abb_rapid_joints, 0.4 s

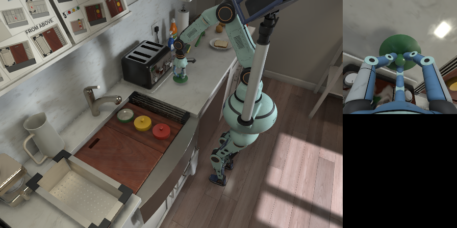R joints -3 22 113 -1 41 -86, 447 25 343, -1 -1 -100, -1 100 -1, 15, tips 0 -15 146, 14 8 146, -13 8 145. Torso joints 320. Base. Camera -139 1147 1299, 35 -59 -73, -87 -50 -1
MoveAbsJ [-3.5,22.4,112.5,-1.1,41.5,-86.1], vmax, fine, tool0;
g_MoveTo 15.4;
Set_thumb [0.0,-15.3,145.6];
Set_index [14.3,8.4,145.7];
Set_middle [-12.9,8.0,145.3];
Set_torso [319.9];
Set_base [0.0,0.0,0.0];

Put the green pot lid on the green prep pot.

MoveAbsJ [-15.8,26.0,106.8,-1.5,43.7,-73.6], vmax, fine, tool0;
g_MoveTo 13.3;
Set_thumb [0.0,8.0,131.5];
Set_index [-14.2,-11.1,122.7];
Set_middle [15.6,-8.1,122.6];
